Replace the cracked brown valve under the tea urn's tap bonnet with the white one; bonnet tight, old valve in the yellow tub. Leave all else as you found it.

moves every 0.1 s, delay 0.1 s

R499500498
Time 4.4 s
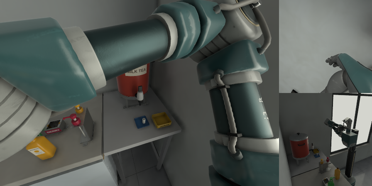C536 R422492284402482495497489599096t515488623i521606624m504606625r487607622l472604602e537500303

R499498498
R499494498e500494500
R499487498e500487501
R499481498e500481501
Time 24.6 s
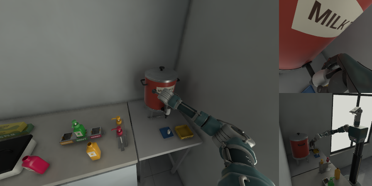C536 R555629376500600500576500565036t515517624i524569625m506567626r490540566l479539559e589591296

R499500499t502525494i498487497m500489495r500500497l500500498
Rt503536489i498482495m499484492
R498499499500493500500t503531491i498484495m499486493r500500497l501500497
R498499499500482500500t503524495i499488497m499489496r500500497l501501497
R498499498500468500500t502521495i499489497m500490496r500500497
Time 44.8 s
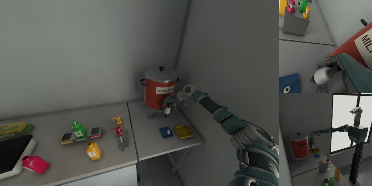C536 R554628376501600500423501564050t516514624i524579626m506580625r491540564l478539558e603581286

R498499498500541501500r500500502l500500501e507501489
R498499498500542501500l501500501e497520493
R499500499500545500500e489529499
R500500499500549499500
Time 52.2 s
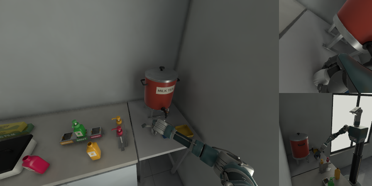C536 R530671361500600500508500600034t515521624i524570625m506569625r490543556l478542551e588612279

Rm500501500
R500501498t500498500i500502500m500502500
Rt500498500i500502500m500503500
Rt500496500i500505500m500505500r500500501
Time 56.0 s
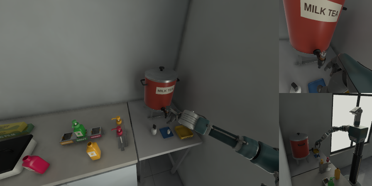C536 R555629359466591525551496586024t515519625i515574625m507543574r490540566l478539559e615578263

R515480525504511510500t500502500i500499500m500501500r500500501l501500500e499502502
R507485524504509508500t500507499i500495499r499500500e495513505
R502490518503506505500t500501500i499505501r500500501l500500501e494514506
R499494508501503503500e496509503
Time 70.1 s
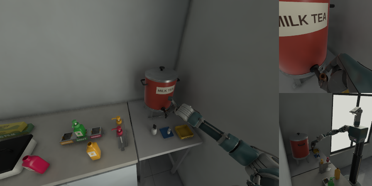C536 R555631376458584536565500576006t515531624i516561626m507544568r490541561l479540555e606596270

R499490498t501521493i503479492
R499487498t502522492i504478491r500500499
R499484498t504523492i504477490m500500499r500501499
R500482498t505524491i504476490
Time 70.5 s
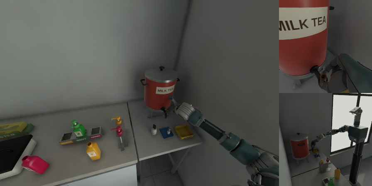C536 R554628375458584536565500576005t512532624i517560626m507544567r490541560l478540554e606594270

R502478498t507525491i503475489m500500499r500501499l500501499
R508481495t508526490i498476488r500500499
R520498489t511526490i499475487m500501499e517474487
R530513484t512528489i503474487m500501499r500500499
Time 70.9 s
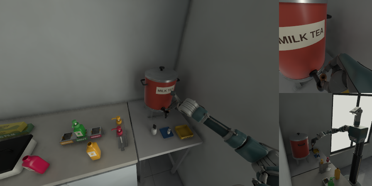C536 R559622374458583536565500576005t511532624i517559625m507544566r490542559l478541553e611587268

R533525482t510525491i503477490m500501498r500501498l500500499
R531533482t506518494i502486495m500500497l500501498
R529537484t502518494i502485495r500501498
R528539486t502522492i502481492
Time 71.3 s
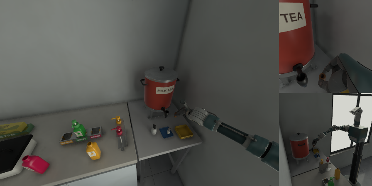C536 R573635367458583536565500576006t518531624i516560625m507545563r490543557l478542551e616579259

R528540486t502524491i504478491
R527538486t501521493i503480492
R526534487t501523492i503478491e499510487
R522527489t501519494i503481493m500501500r499500499e500504492
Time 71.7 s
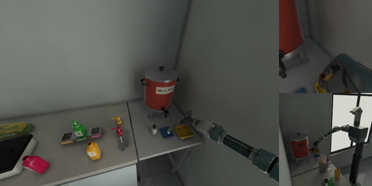C536 R585652362458583536565500576006t517531624i515560625m507545563r490543556l478542551e616585251

R516519492t501517494i503483493e500503495
R510512494
R505505496t501517495i503484494
hold
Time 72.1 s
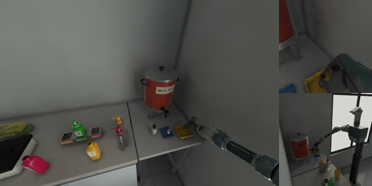C536 R590658359458583536565500576007t517531624i516560625m507545563r489543556l478542551e615586249

hold
hold
hold
R499508499
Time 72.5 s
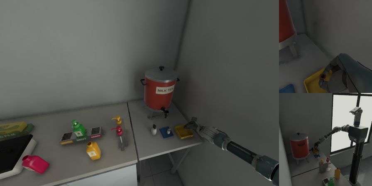C536 R590658359458583536565500576007t516531624i516560625m507545563r489543556l478542551e616586249

R499517499
R499519499
R499515499
R499512499
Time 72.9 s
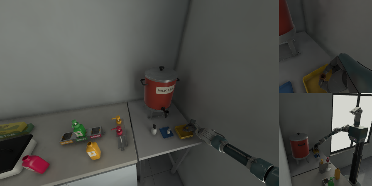C536 R590665360458583536565500576007t516531624i516560625m507545563r489543556l478542551e613592249

R499509499
R499505498
hold
hold
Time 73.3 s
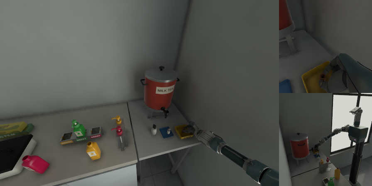C536 R590668360458583536565500576007t516531624i516560625m507545563r489543556l478542551e612594249

R500499499500499500500t500509498i501492498
R500499499500498500500t501500500i500499500
Rt500499500i500501500
Rt500498500i500501500
Rt500498500i500502500
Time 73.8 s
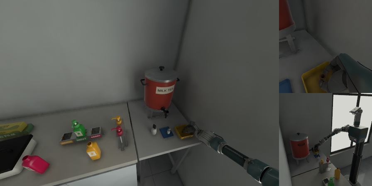C536 R590668360458583535563500577010t516529625i516562626m507545563r489543556l478542551e612593250

Rt500498500i500502500
Rt500493500i500509500m500498503r500499504l501498502
R499498499t499494500i499509500m500499504l500499503
R499491499m499498508r500498507l501498505
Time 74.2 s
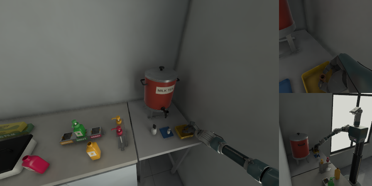C536 R590668360458583535563500577016t516525625i516567626m507544564r490542557l478541552e612593250

R498483498m499499507l500499503
R491479496m499500506r500500504l501498504
R481482494r500500502
R467491490m500500502r500500502l501499503e496510494
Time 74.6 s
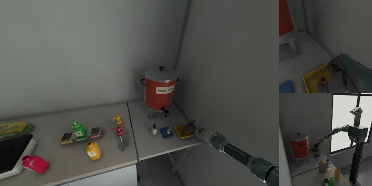C536 R588661359458584535564500577021t515522625i515572626m506543572r490541563l478539557e614590249

R458499487500501501500m500500502e490522491
R458502488501501501500r500500502e488526491
R463502489r500499501e488523494
R473501491e491517496
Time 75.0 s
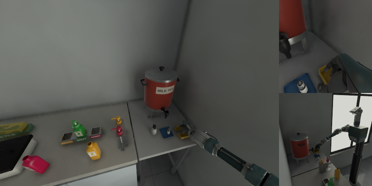C536 R571661355457583536564500577021t515522625i515572626m506543574r490541566l479538559e609600245

R481501494500501500500e493511498
R490501497e497505499
Re500501500
hold
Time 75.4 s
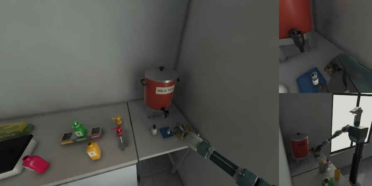C536 R565661353458583537565500576021t515522625i515572626m506543574r490540566l479538559e607604245

hold
R494504504
R488510509t500504500i500495500
R487511510t500506500i500493500
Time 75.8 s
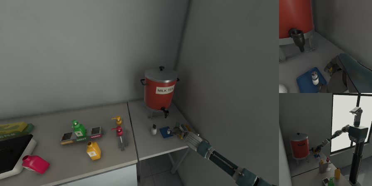C536 R563663354458583536565500576021t515522625i515572626m506543574r490540566l479538559e605606247

R489509508t500506500i500493500
R493507505t499506500i500493500
R496506502t499506500i500493500
Rt500505500i501493500
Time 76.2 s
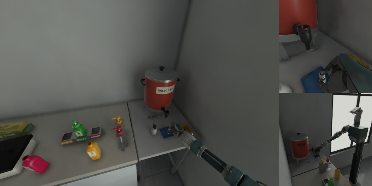C536 R560667358458583536565500576010t515529625i515564626m506543574r490540566l479538559e602611249

Rt500506499i501492499
Rt501506498i501493498l500501500
R499500499t501513496i502487496m500500497r500501498l500501498
Rt502520493i503481492r500500497l501500497
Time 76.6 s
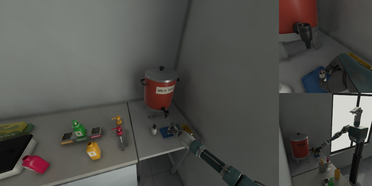C536 R559667358458583536565500576006t515530625i516560626m506543574r490540566l478539559e601611249

Rt502520493m500500497l501501497
Rt502521493i503480492m500500497r500500497l501501497
Rt502520493m500500497r500500497
R499498499m500500497l500500498
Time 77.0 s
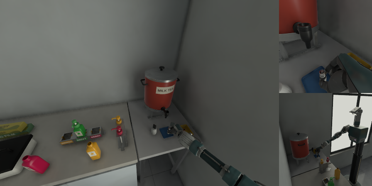C536 R559667358458583536565500576005t515531624i516560626m506544570r490540562l479540555e601611249

R499490499m500500497r500500497l500500498
R500479499
R501467502m500500497r500501497l500501498
R501458506e516474512
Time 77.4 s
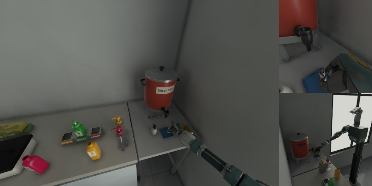C536 R560661358458583536565500576005t515531624i515560626m506544567r490540559l479540553e604607250

R502452510m500500497r500501498l500501498e517469516
R503450511e516468516
R504449511e515468515
R504449511m500501498r500501499e512468515
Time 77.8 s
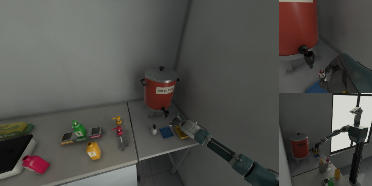C536 R561641362458583537565500576005t515532624i515560626m506544564r490541557l478541551e611594256

R501454513e508473516
R498461514
R495473513r500502499l500501500
R494483510500499500500
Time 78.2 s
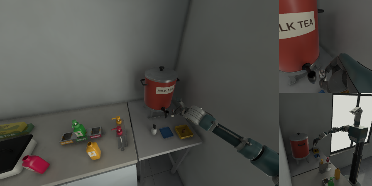C536 R561623369458583537565500576006t515532624i515560626m506545563r490542556l478541551e612586264

R495492505
hold
hold
hold
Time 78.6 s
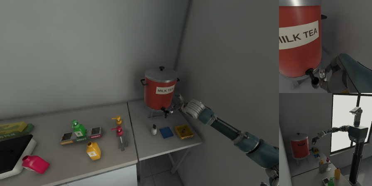C536 R560620371457583536565500576006t515532624i515560626m506545562r490544556l478542551e612587265

R493502505t503522493i504479492
R487505511t503523492i504478491
R485507512
R488507508
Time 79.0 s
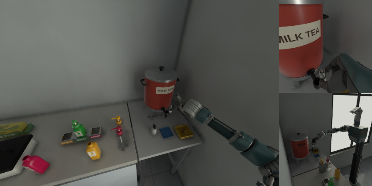C536 R557622374457583536565500576006t515532624i516560626m506545562r490544556l478542551e607593270

R494508503
R498509499
R499510497
R499511498
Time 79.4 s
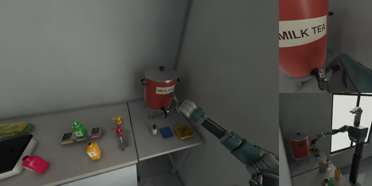C536 R555626376457583536565500576006t515532624i516560626m506545562r490544556l478542551e606596270

R500513498
R499515498
R499516498
R499515498
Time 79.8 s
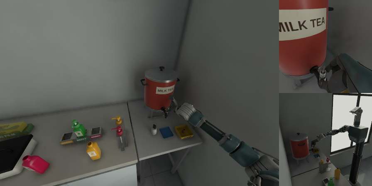C536 R555630376457583536565500576006t516532624i516560626m506545562r490544556l478542551e605598269

R499510498
hold
hold
R499505498t500512497i502488496
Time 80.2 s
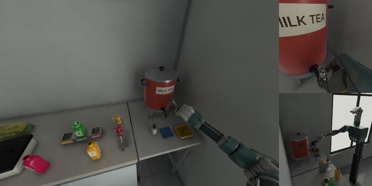C536 R555632377457582537564499576006t517532625i516560626m506545562r490544556l478542551e605599269

R498502498t500501500i500500501e503496500
R498500498t500499500i500501500
R499498498t500499500i499502500
Rt500498500i500502499
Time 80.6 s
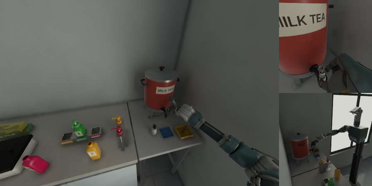C536 R555631376457583536565500576008t517530625i516562627m506545562r490544556l478542551e605597269

R499497498t500497499i500502499
Rt499492499i499509499m500499504r500498504l501498502
R500498498t498488500i499513500l500499502
R504496495t498488500i499514500m500500506r500498507l500499504
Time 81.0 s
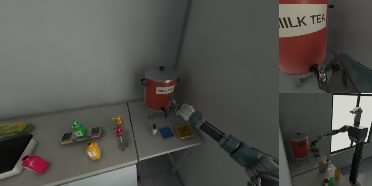C536 R555631375457583536565500576016t517525624i516567625m506544564r490542557l478541552e605597269

R508491491m500500506r500500504l500499503
R511484488i500504500m500500506r500500504l501498504
R511479488t500499500m500499505l501498503
R510479490r500500502l501499504
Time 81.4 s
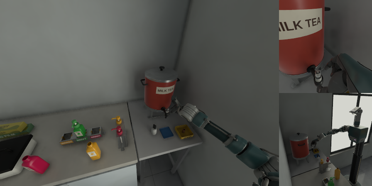C536 R559626372457583536565500576031t515515624i515579625m506544572r490541563l478539556e611589265

R507482492m500500502r500500502l500500502
R503490495
R500496498r500499501l500500501
hold
